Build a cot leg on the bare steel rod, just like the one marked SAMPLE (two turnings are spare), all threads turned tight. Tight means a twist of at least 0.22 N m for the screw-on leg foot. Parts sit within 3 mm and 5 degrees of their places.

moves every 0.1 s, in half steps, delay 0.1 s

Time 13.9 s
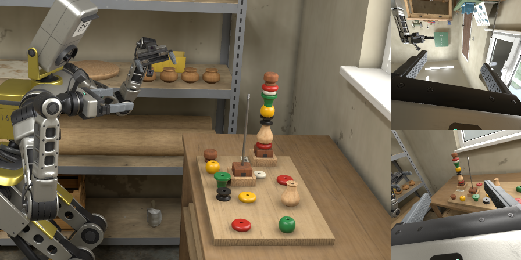C522 R460643659582507556556504417110e409711624 L480650770524507403595479522110e440711839

hold
R500496500 L500496500
R500486500e500486500 L500486500e500486500
R500472500e499472502 L500472500e498472499
R500460500e499460502 L500460500e498460499
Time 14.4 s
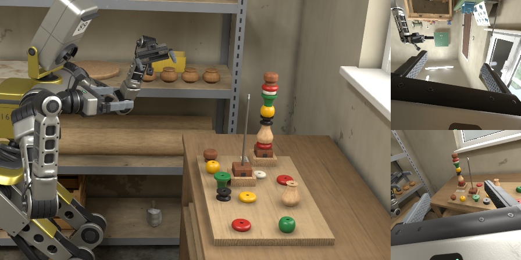C522 R460641659582507556556504417110e409710623 L480648770524507403595479522110e441710839

R500452500e501452498 L500452500e502452501
R500446500e501444492 L500446500e506448502
R500450500e500450494 L500450500e504452501
R500456500e501458498 L500456500e502458501
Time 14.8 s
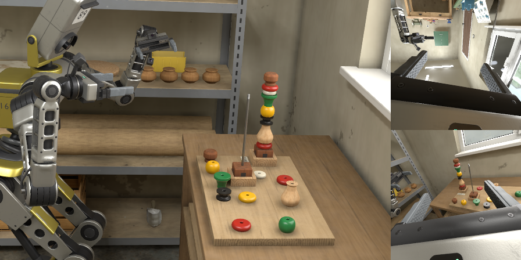C522 R460630659582507556556503417110e409699623 L480637770524507403595479522110e441700839

R500460500e500460500 L500460500e500460500
R500462500e499464502 L500464500e498462499
R500460500e499460502 L500460500e498460499
R500458500e500458500 L500456500e500458500
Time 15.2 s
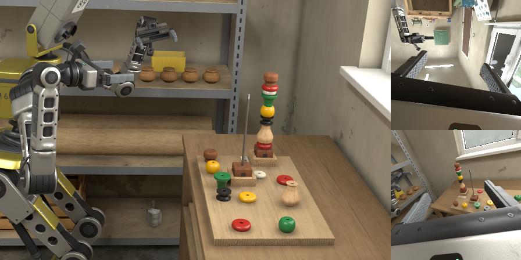C522 R460621659582507556556504417110e409690622 L480628770524507403595479522110e441691839

R500458500e500458500 L500456500e500458500
R500458500e500460500 L500460500e498460499
R500460500e499460502 L500460500e498460499
R500466500e501466504 L500466500e496464499
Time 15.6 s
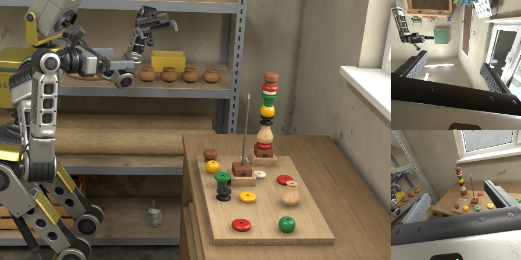C522 R460612659582507556556504417110e409681622 L480619770524507403595479522110e441682839

R500476500e501476509 L500476500e492474499
hold
R500498500
hold
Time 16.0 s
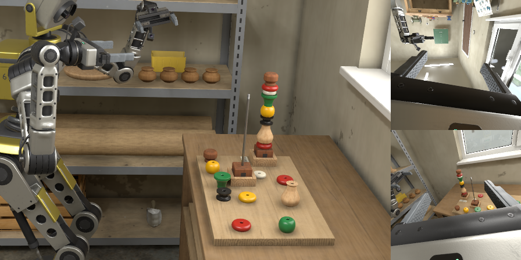C522 R460608659582507556556504417110e409676624 L480615770524507403595479522110e440676839

hold
hold
B500500499
B500500492
B500500480
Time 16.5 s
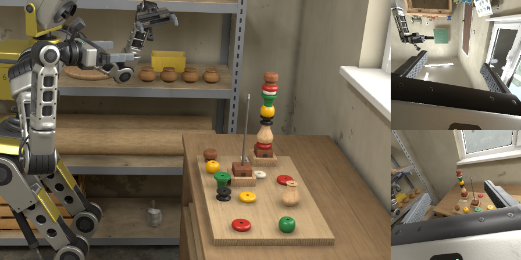C522 R460608659582507556556504417110e409676624 L480615770524507403595479522110e440676839

B500500465
R499500497 L499498497 B500500451
B500500440
L501500498 B500500433
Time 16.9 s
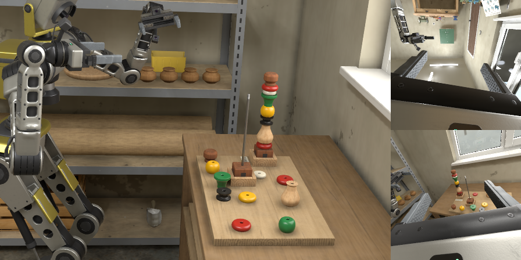C522 R452608651587507548548503412110e398676621 L482615760515507401597479513110e449676833

R498500499 L501500498 B500500428
B500500426
B500500427
B500500432
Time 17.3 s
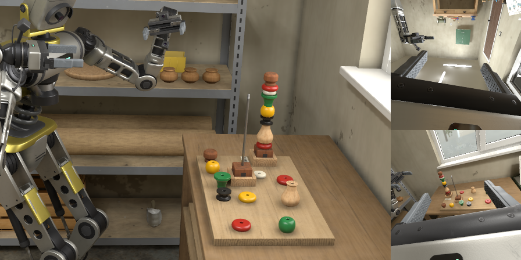C522 R431608638596507529528504404110e372676620 L484615738494507400597479492110e467676816

B500500441
B500500451
B500500464
R502500501 L501500503 B500500478
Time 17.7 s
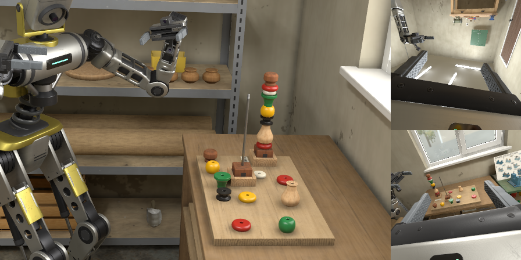C522 R412608630599507511511504401110e351676623 L482615719476507403594479475110e480676799

B501500492
R504500501 B508500499
B521500501
B534500501
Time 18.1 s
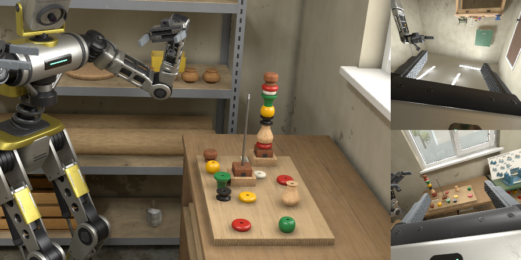C522 R408608628600507507507503400110e347676624 L482615715472507404593478471110e483676794

L505502497 B545500500
B554500500
B560500499
R503500499 B563500500
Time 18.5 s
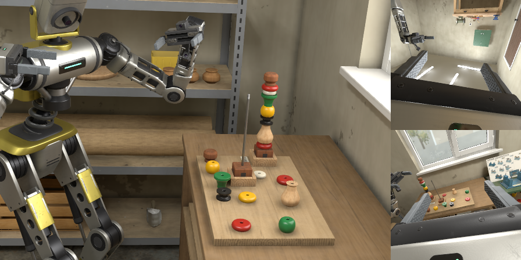C522 R424608618600507507507503400110e362676614 L497615705472507404593479472110e498676784

B564500500
B562500500
B557500499
B549500500
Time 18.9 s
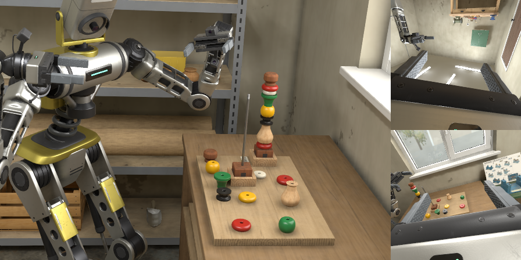C522 R447608603599507507507504400110e385676599 L520615690472507404593479471110e520676769

B539500500
B527500500
B514500500
B504500503
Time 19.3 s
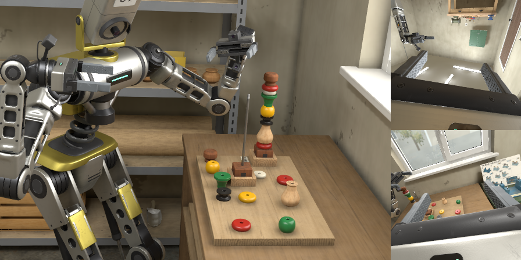C522 R462608593599507507507504400110e399676589 L535615680472507404593479471110e535676759

B499500513
B499500527
B500500541
R504500501 L501502503 B501500552
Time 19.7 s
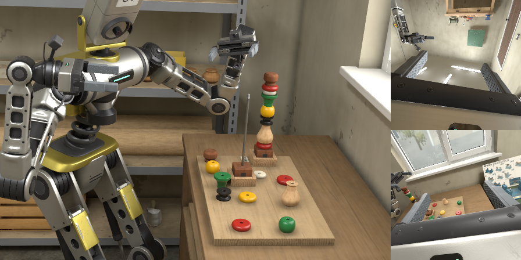C522 R466608594599507511511504401110e405676587 L536615683476507403594479475110e534676763

B501500562
R502500501 B501500569
B500500573
B500500575
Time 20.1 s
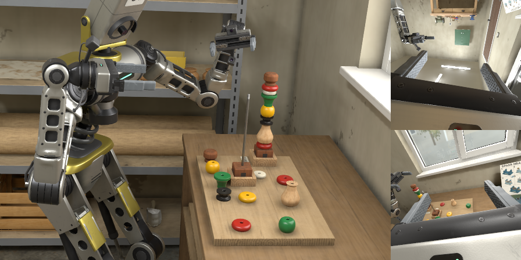C522 R486608602596507528528504404110e426676584 L539615702493507400597479492110e522676780

B500500573
B500500569
B500500562
B500500553
